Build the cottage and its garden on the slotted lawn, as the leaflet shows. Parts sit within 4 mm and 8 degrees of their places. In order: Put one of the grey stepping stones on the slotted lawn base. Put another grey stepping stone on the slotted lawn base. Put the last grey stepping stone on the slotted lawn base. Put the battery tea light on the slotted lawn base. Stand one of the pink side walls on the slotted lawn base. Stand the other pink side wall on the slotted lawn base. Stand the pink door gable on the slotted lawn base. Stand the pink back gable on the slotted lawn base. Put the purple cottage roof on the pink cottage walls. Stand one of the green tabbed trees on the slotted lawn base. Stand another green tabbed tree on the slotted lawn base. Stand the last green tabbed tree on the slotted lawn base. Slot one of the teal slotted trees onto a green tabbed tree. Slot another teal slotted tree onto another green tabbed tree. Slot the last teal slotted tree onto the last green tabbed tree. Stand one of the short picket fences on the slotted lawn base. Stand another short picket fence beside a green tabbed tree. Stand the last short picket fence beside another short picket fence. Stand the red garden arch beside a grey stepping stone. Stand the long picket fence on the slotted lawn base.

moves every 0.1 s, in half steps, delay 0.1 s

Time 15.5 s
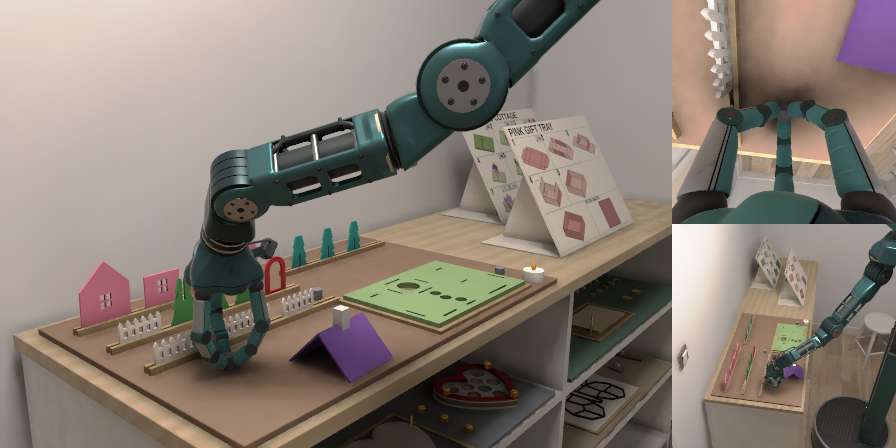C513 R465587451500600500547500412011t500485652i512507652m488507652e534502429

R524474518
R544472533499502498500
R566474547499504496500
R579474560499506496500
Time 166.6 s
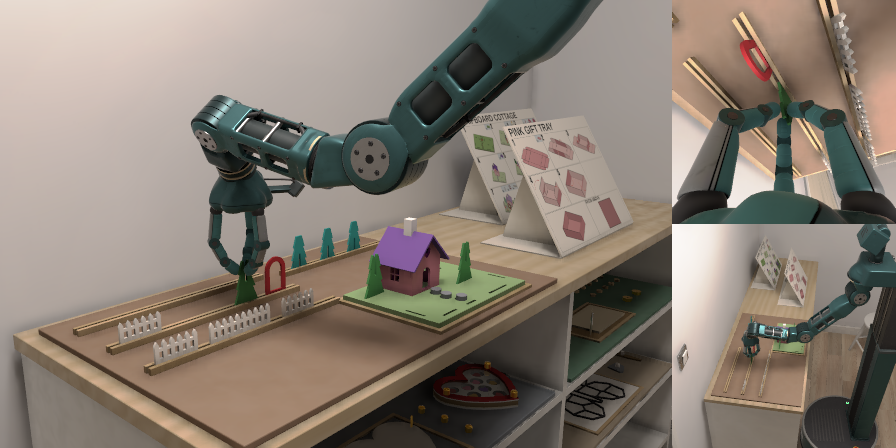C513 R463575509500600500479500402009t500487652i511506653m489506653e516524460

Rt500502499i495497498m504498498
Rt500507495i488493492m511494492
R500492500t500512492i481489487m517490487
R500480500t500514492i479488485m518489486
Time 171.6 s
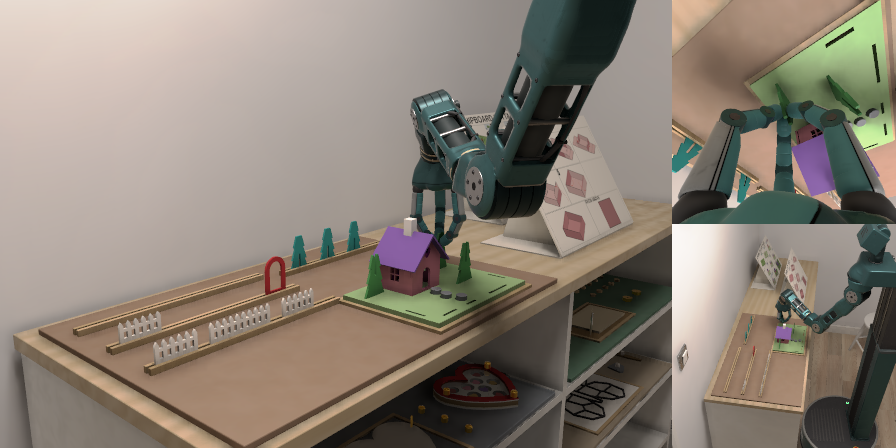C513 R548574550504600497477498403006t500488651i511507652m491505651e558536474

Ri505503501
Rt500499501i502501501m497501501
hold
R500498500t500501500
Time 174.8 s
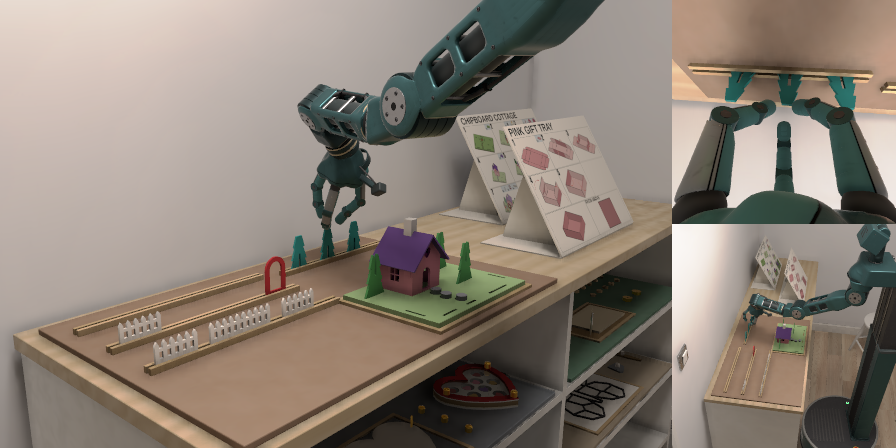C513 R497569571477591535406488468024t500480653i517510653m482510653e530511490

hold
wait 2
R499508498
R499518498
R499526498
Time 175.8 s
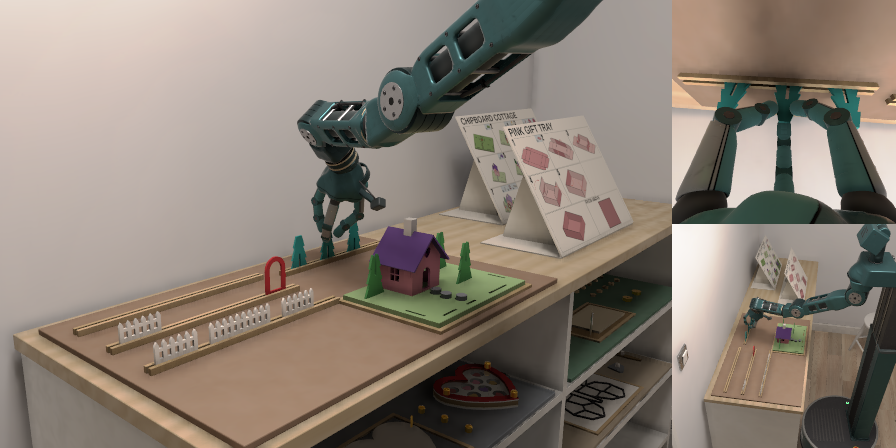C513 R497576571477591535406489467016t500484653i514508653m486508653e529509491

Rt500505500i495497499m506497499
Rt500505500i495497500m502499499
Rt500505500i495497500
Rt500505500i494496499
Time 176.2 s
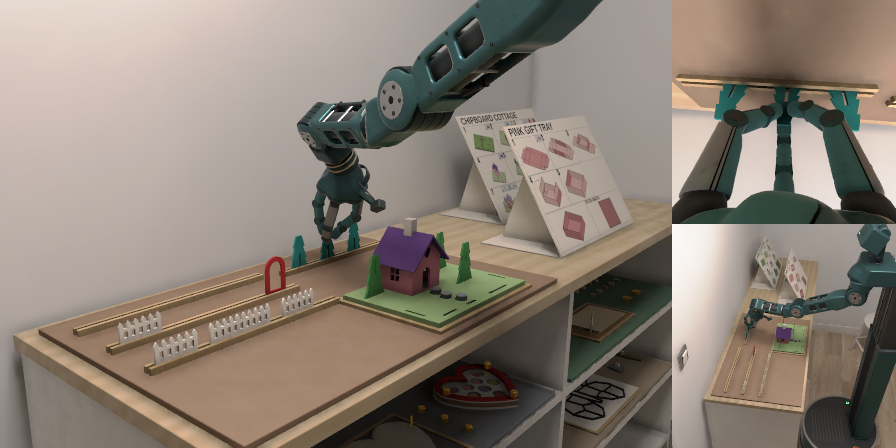C513 R497577571477591535406489467009t500490653i511507654m487507654e529509491

Rt500505500i493496499
Rt500505497i490494494m511494495
Rt500510493i484491488m519489489
R499496503t500513490i478487483m525486484
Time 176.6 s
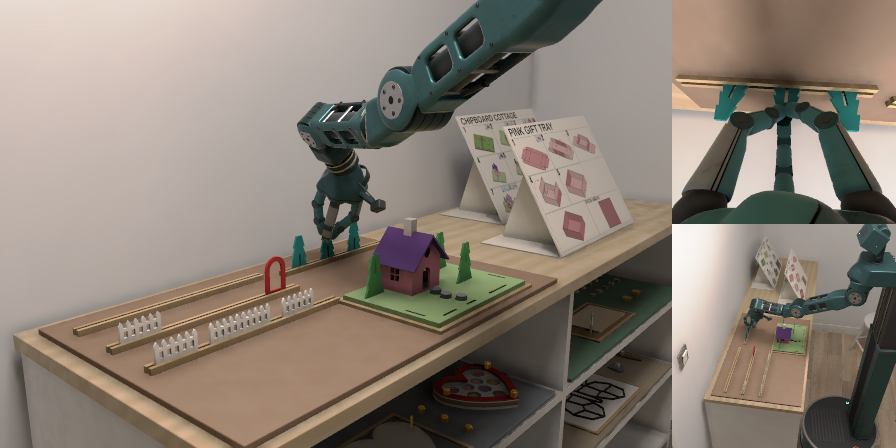C513 R497577571477591535406489467004t500494652i509505654m487508654e529509491

R499484503t500512492i479488485
R498474501501498502500
R500468493502494499500
R503464483501486497500
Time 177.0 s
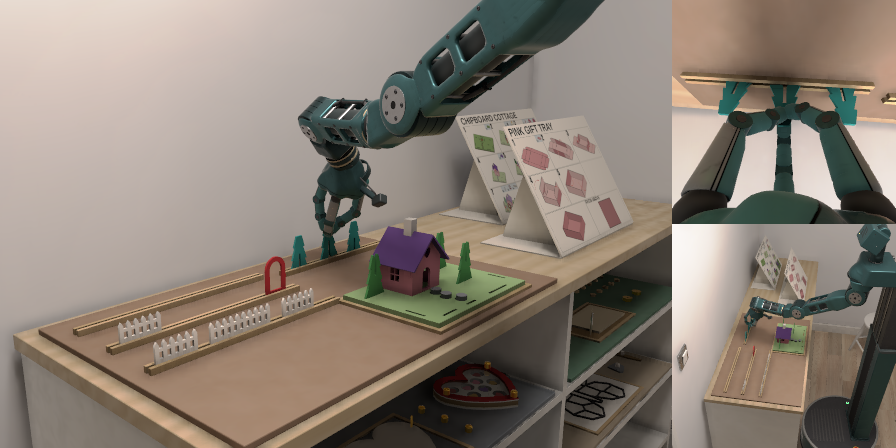C513 R497574570477591534406489467001t500496650i507504652m488507653e530510490

R510468469501476494500t500509495i485491489m519489488
R516470460502468492500t500510494i483490488m521488487
R519472453501464490500t500511494i482489487m522487486
R519474453501464490500t500512493
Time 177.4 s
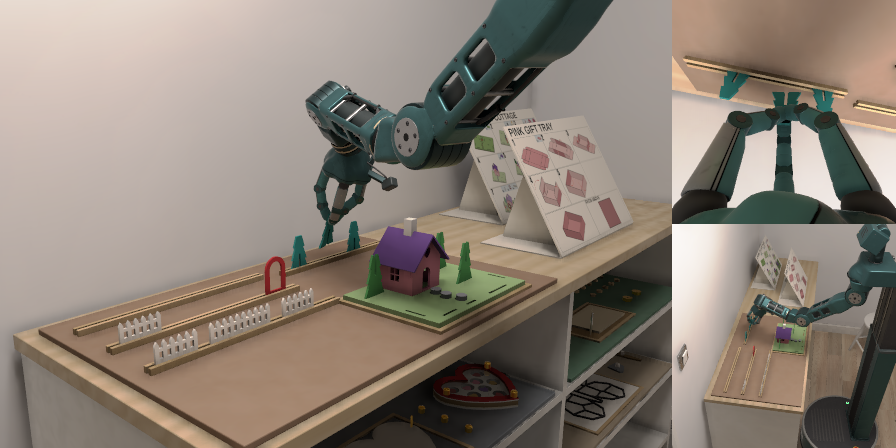C513 R499567565475592531412493452000t500496650i506503652m489506653e534521484

R518478454501464490500i481489486
R518480454501462490500
R516480453499462491500t500510494i484490488m519489488
R516480453499462491500t500511493i482489486m520488486
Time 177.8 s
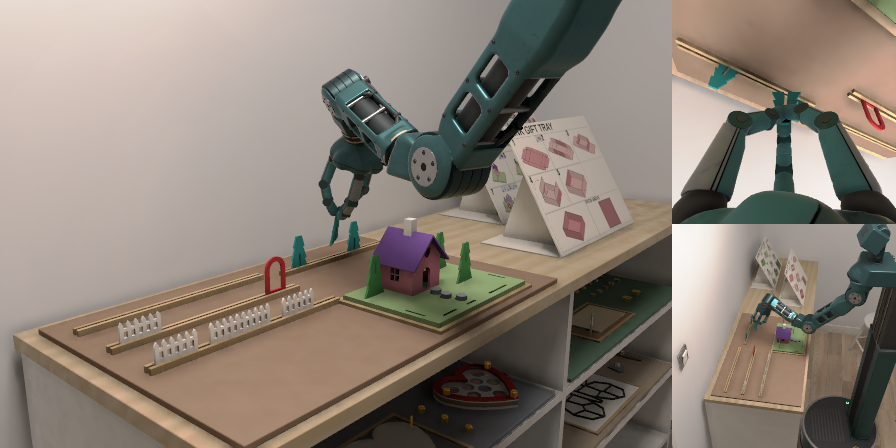C513 R503562553475594524431500428000t500495650i506504652m489506653e539530476

R516480453501462490500t500510494i483490488m519489488
R519482453501464490500t500508496i486492491m516491490
R518484454501464490500
R518484454501462490500
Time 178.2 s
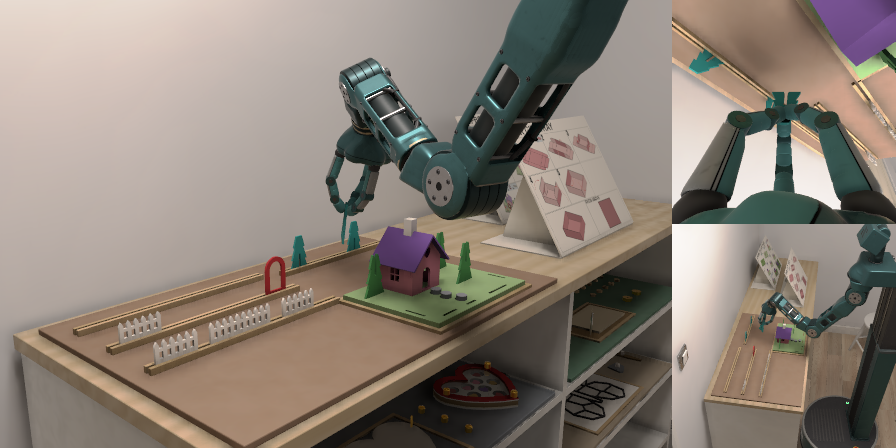C513 R507558543476596517453504412000t500495651i506504652m489506653e543535470

R516484453499462491500
R518484452499464491500
R518486454501464490500
R516488453501462490500
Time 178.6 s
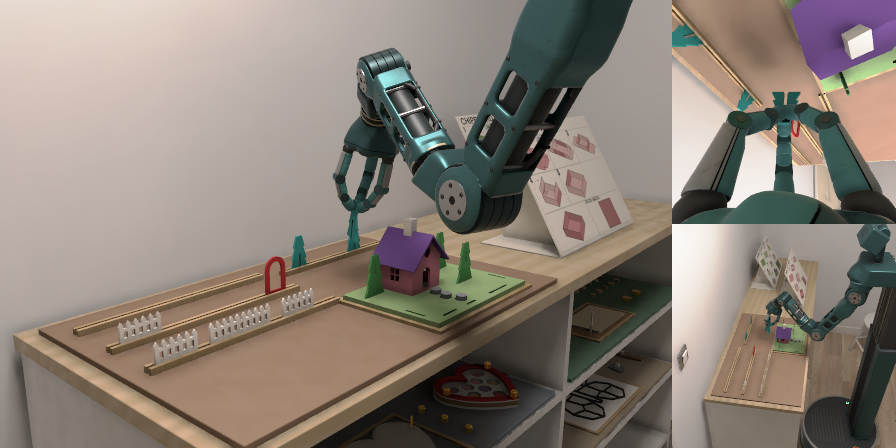C513 R510555534478597512476506403000t500495651i506504652m489506653e547539465

R516488453499462491500
R516488453499464491500
R518490452499464488500
R516494456501464490500
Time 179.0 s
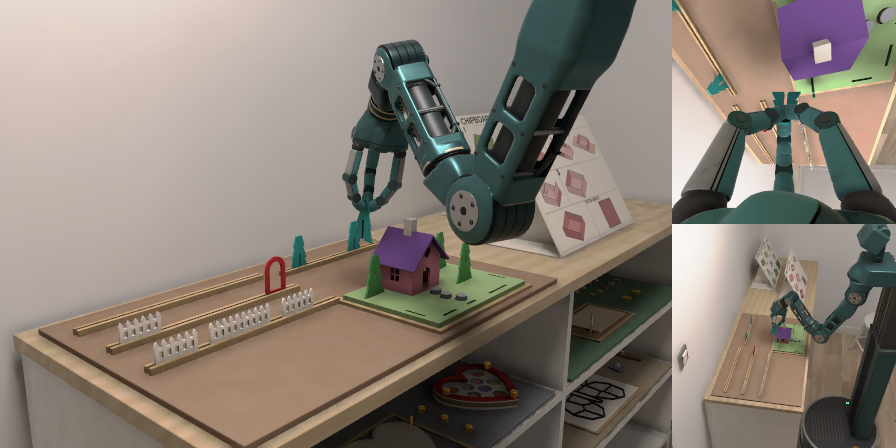C513 R514552522484598506507507401000t500495651i506504652m489506653e550541461

R515498461500468493500
R510504469498476494500
R507510481499484496500
R502514489499492498500
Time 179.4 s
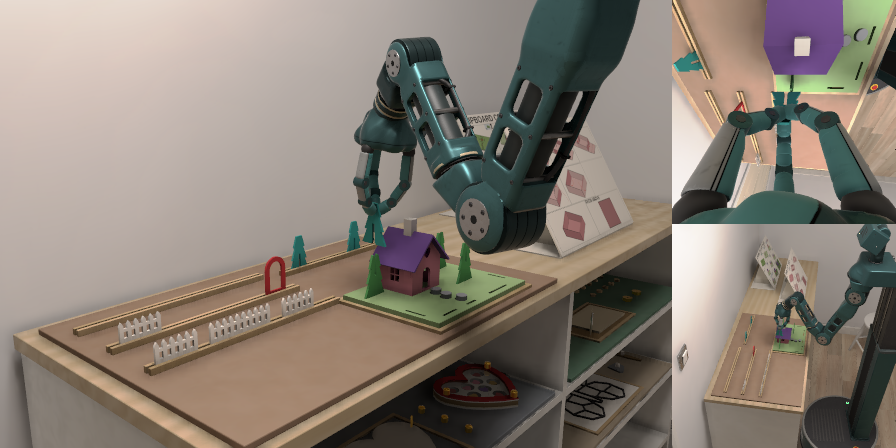C513 R517552514488599503528507404000t500495651i506504652m489506653e553543457

R502512496
R500508500
R500506500
hold
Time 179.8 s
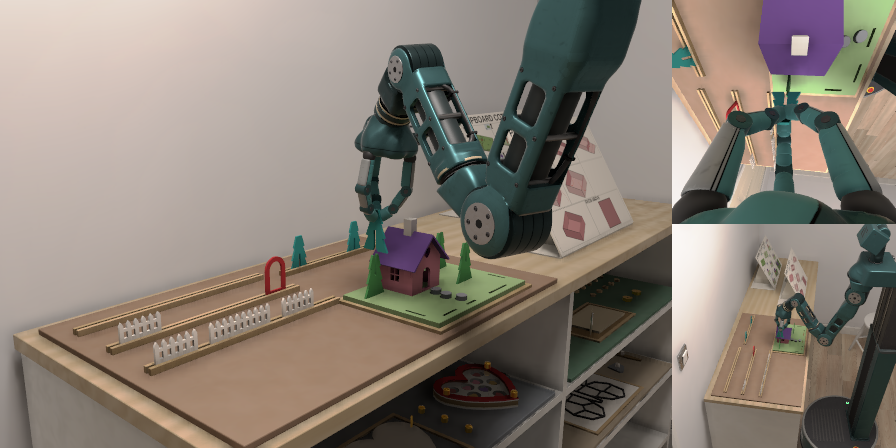C513 R517554513489599503530506405000t500495651i506504652m489506653e554544455

hold
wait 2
R501500502496500501500
R501500502494502502500
hold
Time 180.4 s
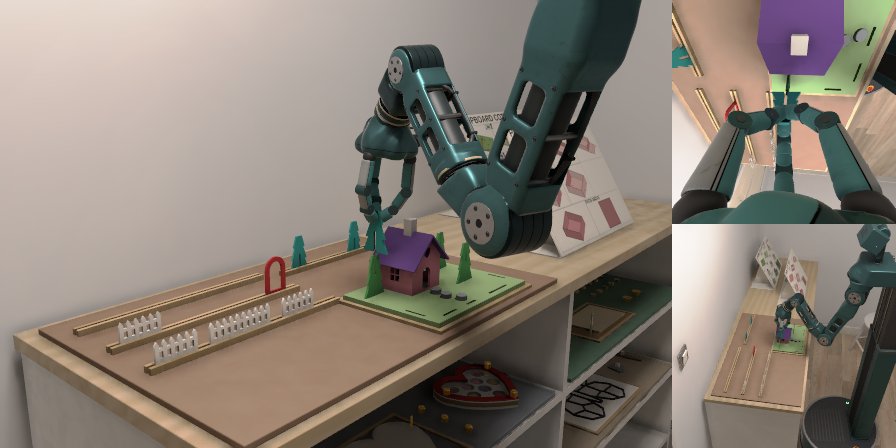C513 R517554513488599501530504405000t500495651i506504652m489506653e554544455

R500502500497502502500
R500502500494502502500
hold
R501502502496502501500
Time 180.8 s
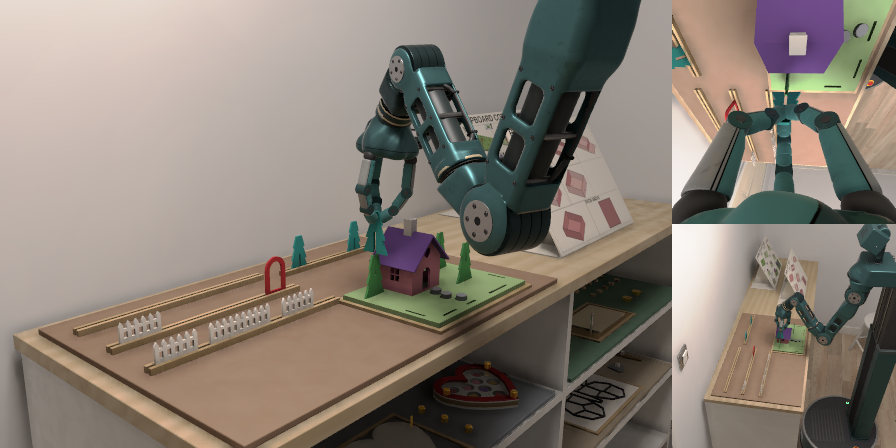C513 R517555513487599498529502404000t500495651i506504652m489506653e554544456

R503504501497502502500
R502506499497500502500
R500510500
R500516500
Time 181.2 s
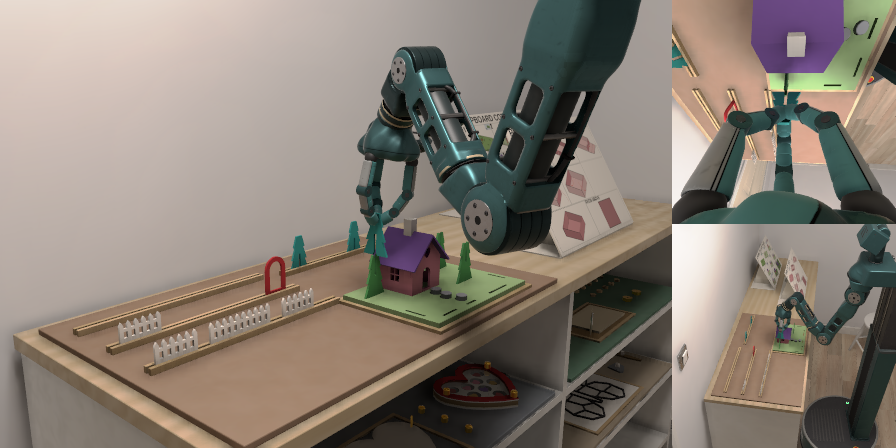C513 R518556513486599495528500404000t500495651i506504652m489506653e554544457

R500526500
R500532500
R500528500
R499520498
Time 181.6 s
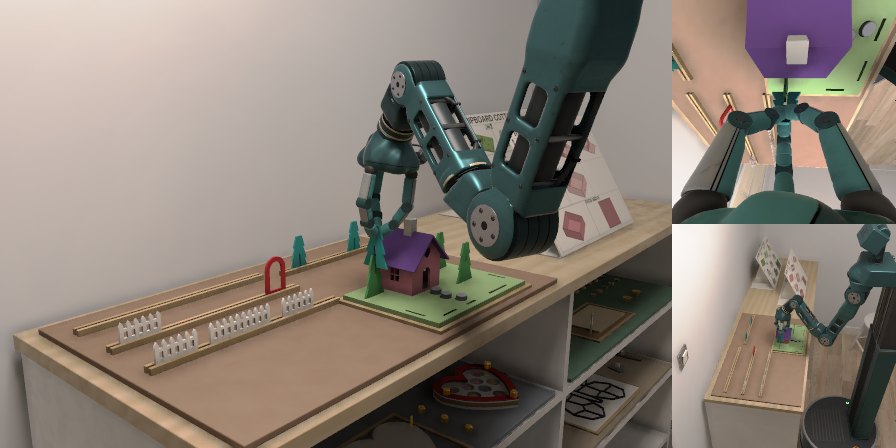C513 R518561513486599495528499404000t500495651i506504652m489506653e556545454

R499512498
R500504500
hold
R500500500
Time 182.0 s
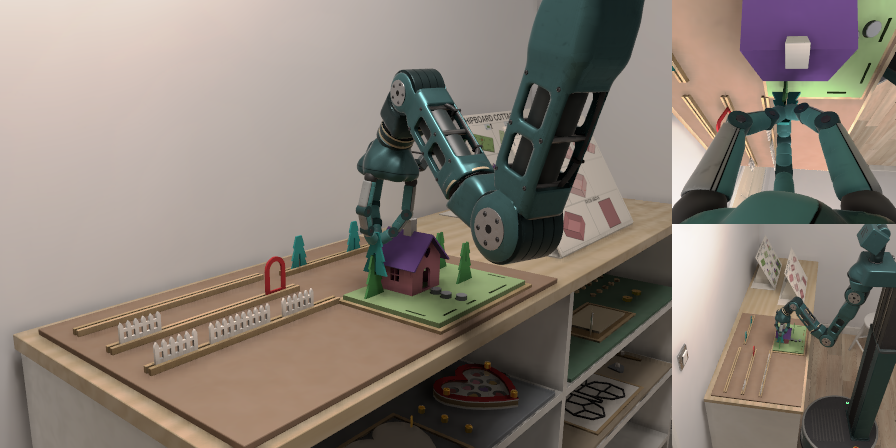C513 R517563513486599495528500404000t500495651i506504652m489506653e557545453

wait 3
R501500502
R499500503498502501500
hold
R500504500500500500500
R502508499
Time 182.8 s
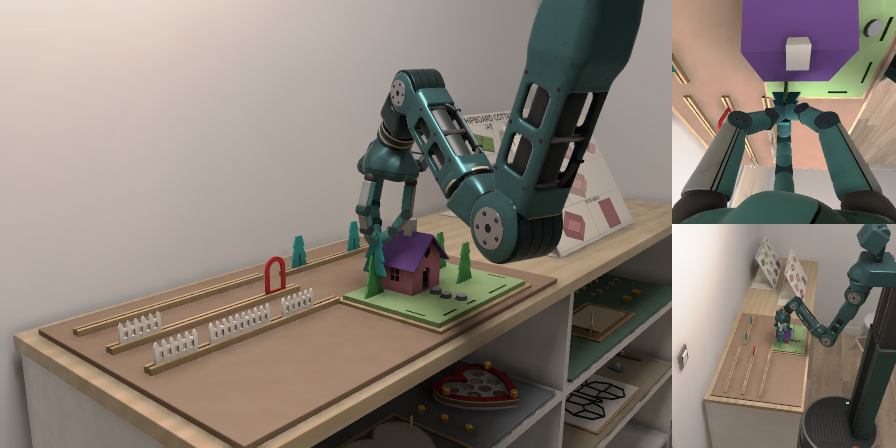C513 R517564514485599495527499404000t500495651i506504652m489506653e557545453

R502510499
R500512500
R500512500
R500512500
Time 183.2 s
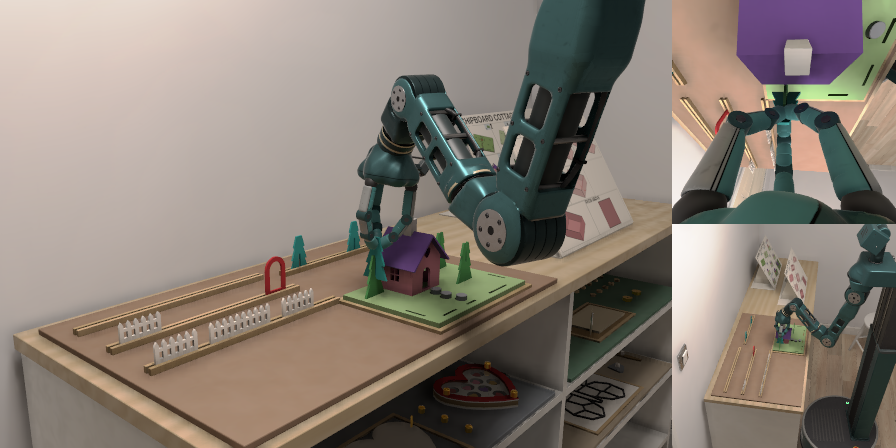C513 R518566514485599495528499404000t500495651i506504652m489506653e557546452

R499510498
R499510498
R500508500
hold
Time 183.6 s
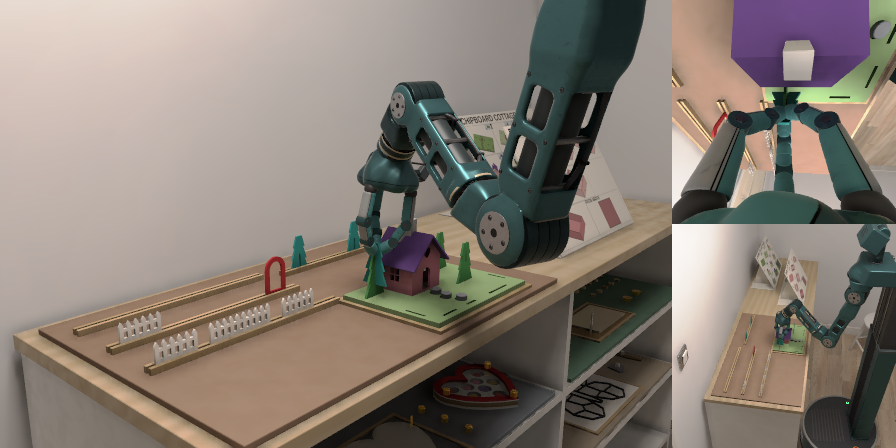C513 R517568513485599495528499404000t500495651i506504652m489506653e558546450

hold
hold
Rt500504498i493496496m508495496
Rt500501500i499500500m501500500
Rt500499500i501500500m499500500
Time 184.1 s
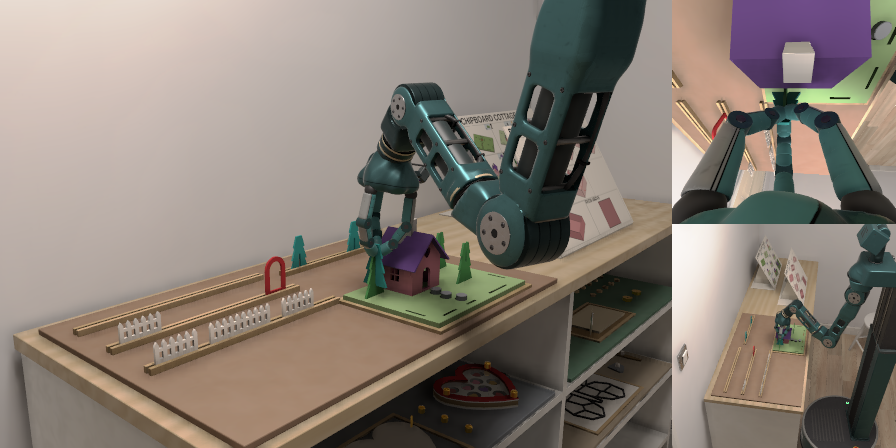C513 R518568514485599495528499404001t500495651i507504652m489506653e558546450

Rt500498499i501500499m499500499
Rt500498500i501501499m499501499
Rt500497500i502501499m498501499
Rt500490501i507504500m494504499
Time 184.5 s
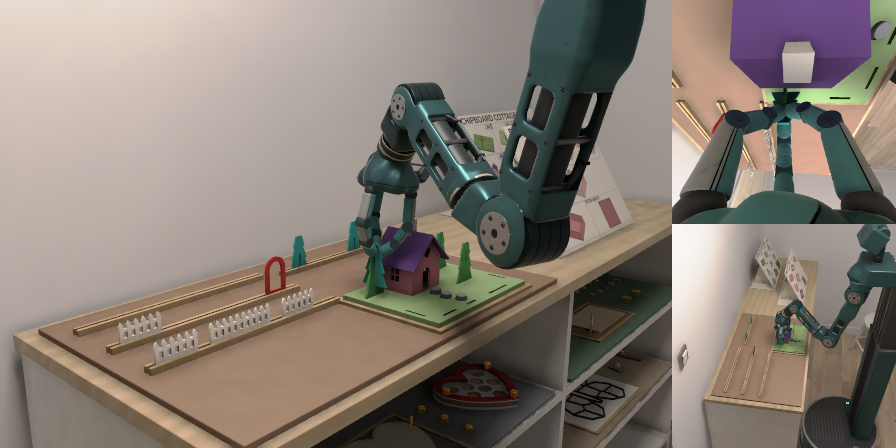C513 R518568514485599495528499404005t500493651i509505653m487508653e558546450

Rt500486501i510506500m492505499
Rm495503500
Rt500494501
hold
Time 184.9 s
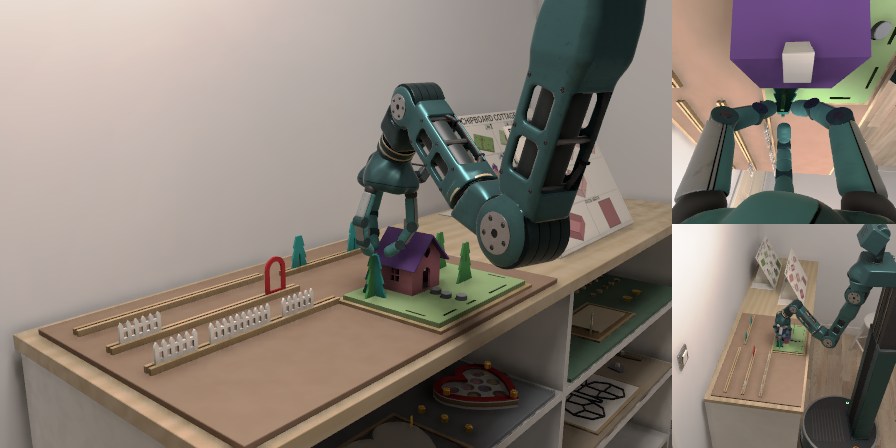C513 R518568514485599495528499404026t500480652i517510652m480512652e558546450

Ri501501500
Rt500499500
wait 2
R500488500
R501474504
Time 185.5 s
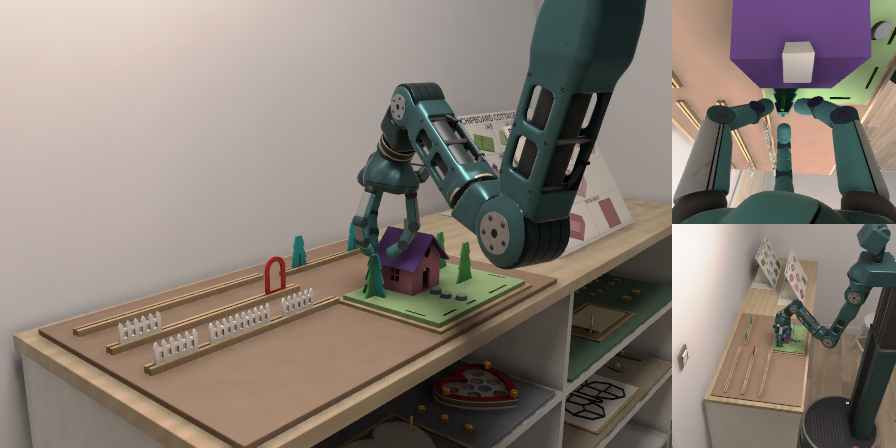C513 R518568513486599495528499404030t500477652i520511652m480512653e558546450

R498460518501504502500
R496450537501508504500
R493450560502512506500
R490456579503516508500t500503500i498499500m503498500
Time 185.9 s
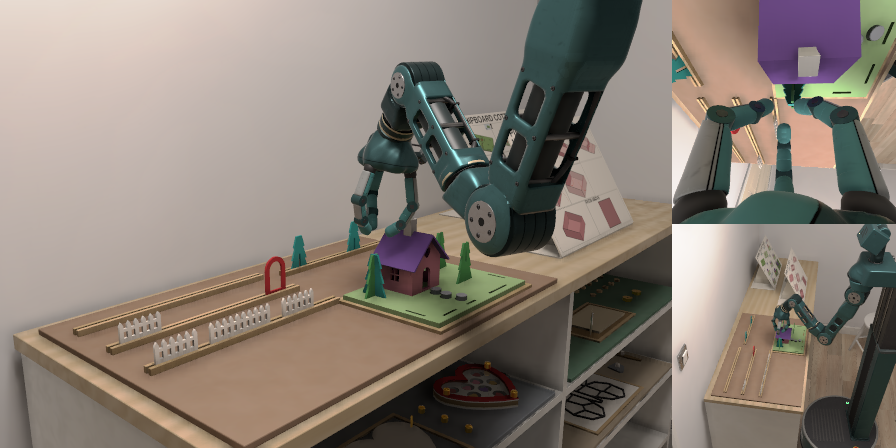C513 R517561517484599496525500403030t500477652i520511652m480512653e555544456

R490466593504518509500t500503499i497498499m504498499
R489474599505518511500t500508497i490494496m510494495
R489484599507520510500t500501499i498499499m502499499
R489490602507520510500t500505498i494497497m506496497
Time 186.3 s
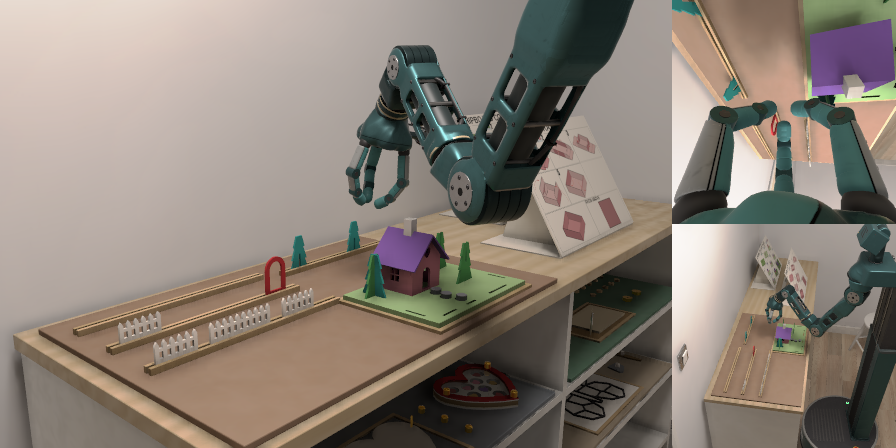C513 R515552539476597501511504401016t500482651i514508650m486508650e552537470

R489498602506520513500t500497502i504502503m496502503
R489504602506520513500t500500501i498499500m501499500
R489512602507522510500t500497502i504502502m495503502
R488516600507522510500
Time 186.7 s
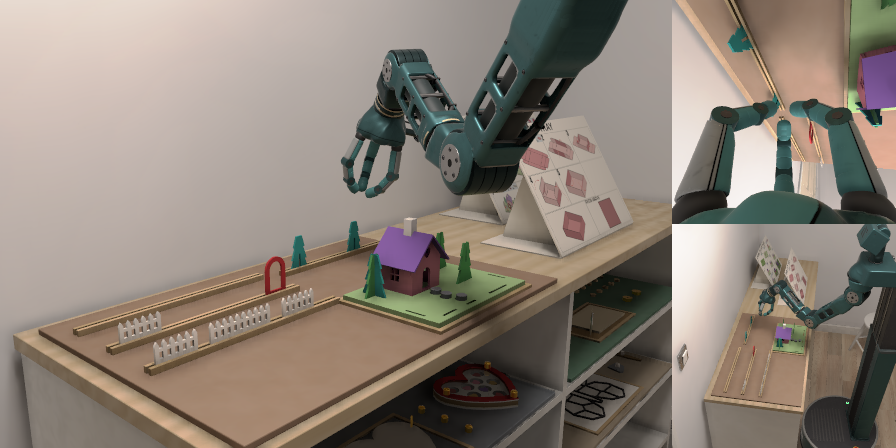C513 R513552558470595508498507400018t500482652i515508651m486508651e550529481

R488526597507520510500
R489536592507518510500i502501501
R491546576506516508500
R492550556504512507500
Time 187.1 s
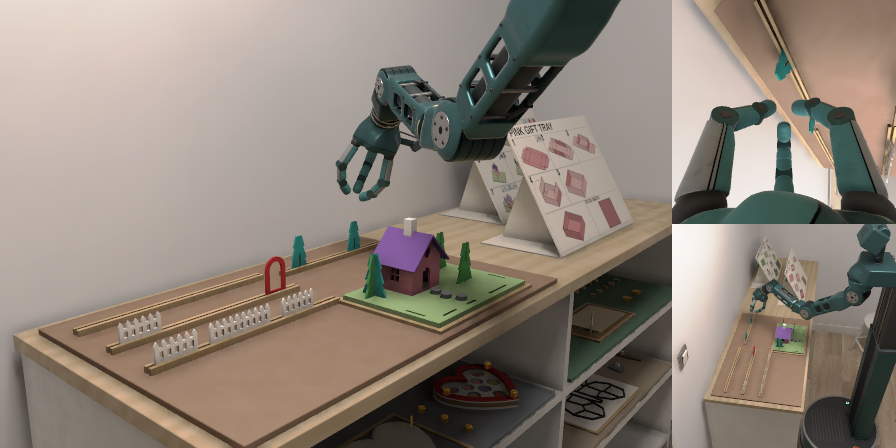C513 R510558581464592516481510402023t500480652i517510652m482510652e548519492

R495548532
R499540513504504502500
R499528503503502501500
R499516498
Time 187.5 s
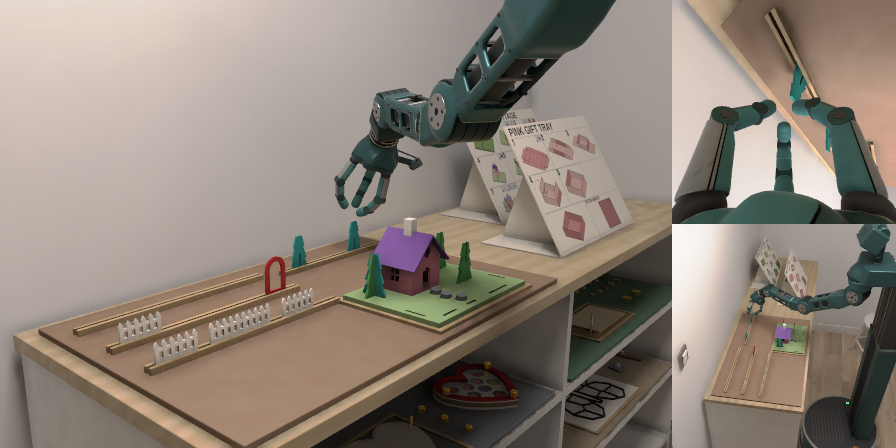C513 R510567588463591519476511403023t500480652i517510652m482510652e547513497

R499506498
hold
R500502500
hold
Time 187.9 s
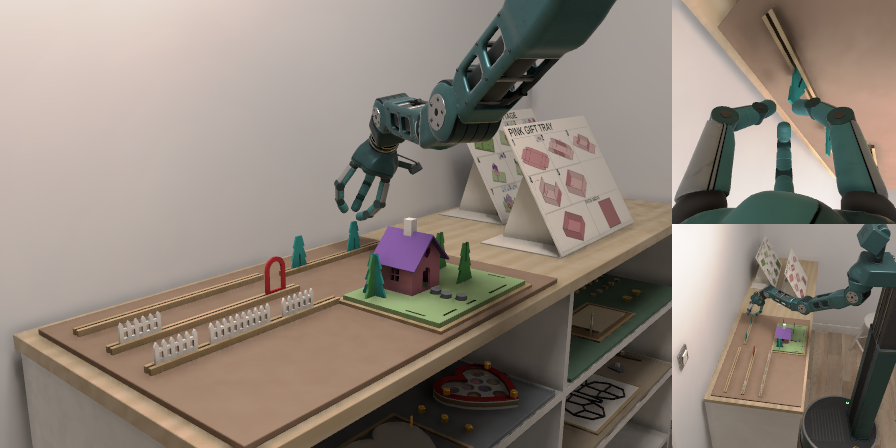C513 R510568588463591520476511403023t500480652i517510652m482510652e547513496

hold
hold
R499508498
R499516498
R499526498
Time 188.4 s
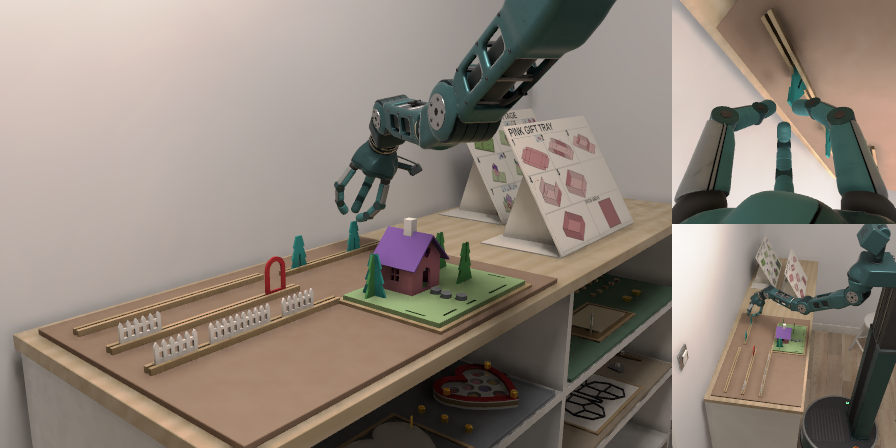C513 R510569588463591520476511403023t500480652i517510652m482510652e547513497

R499530498t500503500i498499500m501499501
R499526498t500505500i496497500m503498501
R498516501t500505500m504498500
R499508503t500505500i495497500m505497500
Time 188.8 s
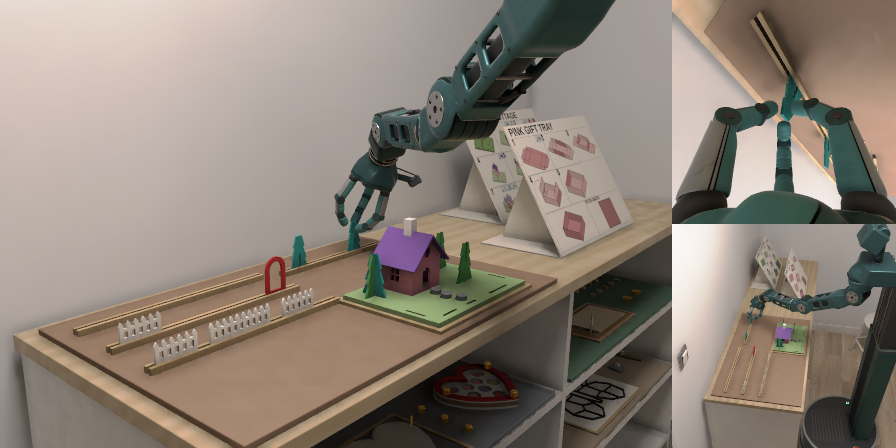C513 R509575587463591520477511403018t500484652i515509653m484509653e547512497

R500502500t500505500i495497500m505497500
Rt500505500i495497500m505497500
Rt500501500i499500500m505497500
Rt500504498i494497497m505497497
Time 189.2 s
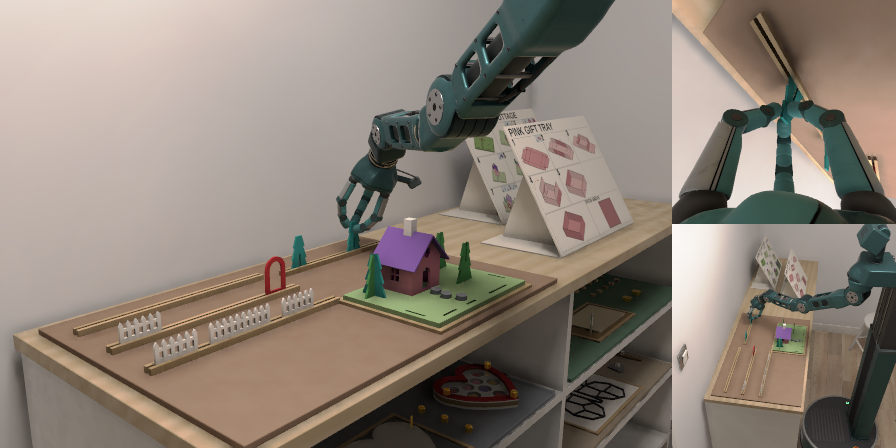C513 R509576587463591520476511403009t500488653i512507654m488507654e547511498

Rt500510494i486492491m512493492
R500500500t500515491i479488486m518490487
R500492500t500515492i479488486m518489487e500492500
R498478501e500478500
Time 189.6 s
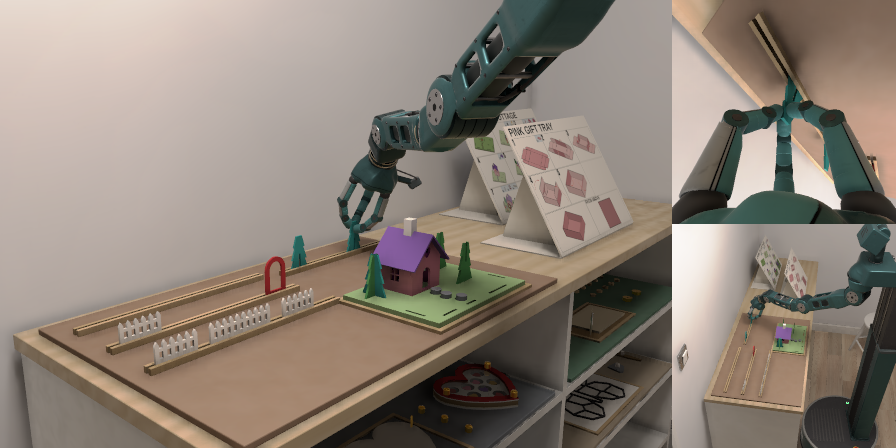C513 R509576587463591519477511403003t500492651i511506652m492504651e547512498

R498462501e500466500
R498452501e501462497
R502448499t500511493e502464496
R502452499e501462497
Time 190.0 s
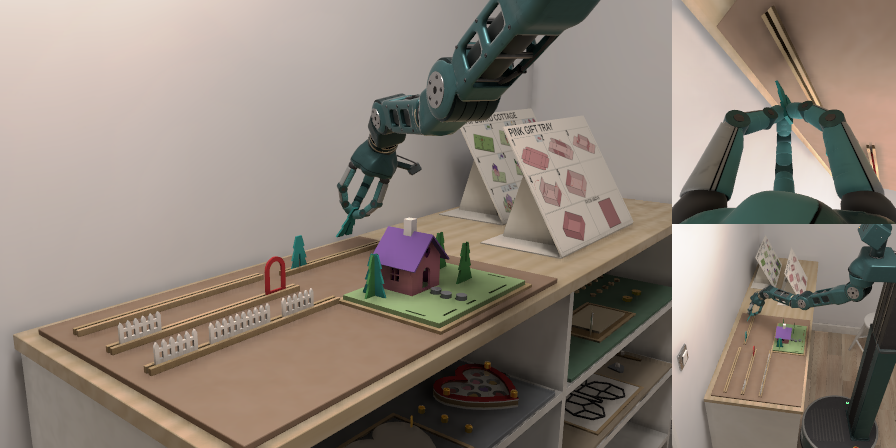C513 R509567587463591520476511403001t500493651i510506652m494504650e547505497

R500458500e500458500
R500462500e500458500
R500460500e500460500
R500458500e500460500
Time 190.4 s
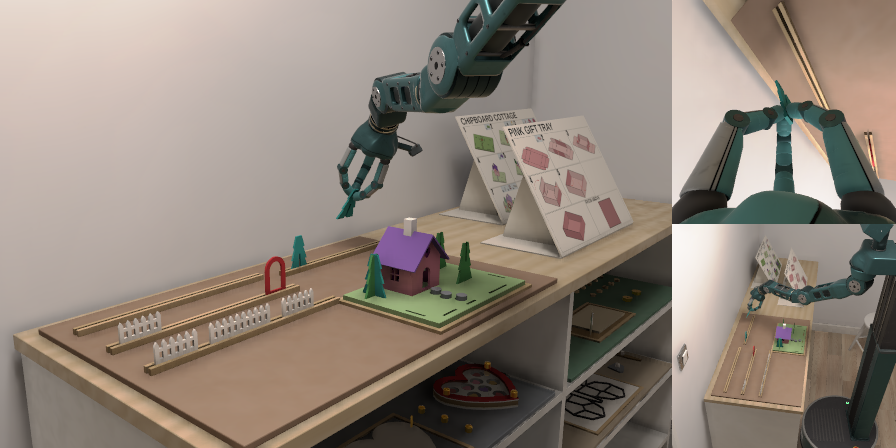C513 R509559587463591520476511403000t500493650i510506652m494504650e547497497

R500460500e500460500
R500462500e500460500
R500462500e500460500
R500464500e500460500
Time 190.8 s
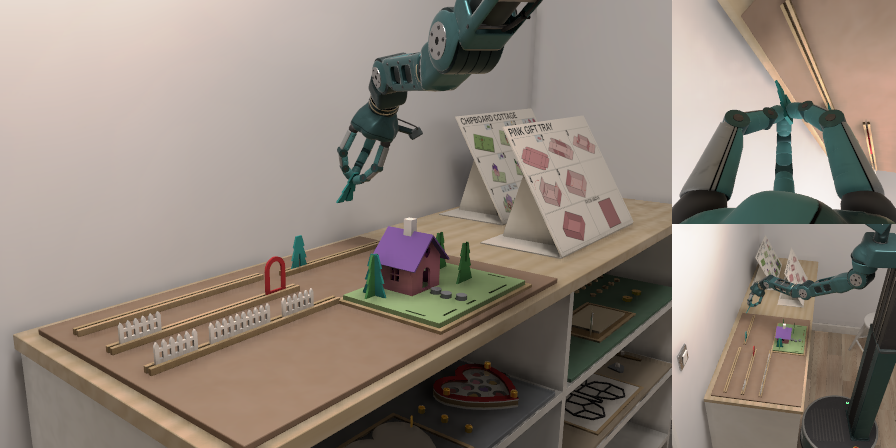C513 R509550587463591520476511403000t500493650i510506652m494504650e547488497

R500474500e499456503
R499488498e499472503
hold
hold
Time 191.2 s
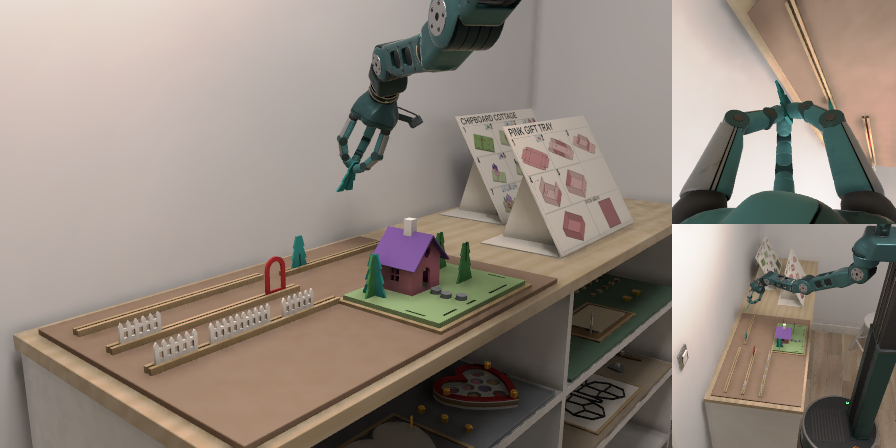C513 R509545587463591520477511403000t500493650i510506652m494504650e547480498

hold
hold
R500486500
R502474499
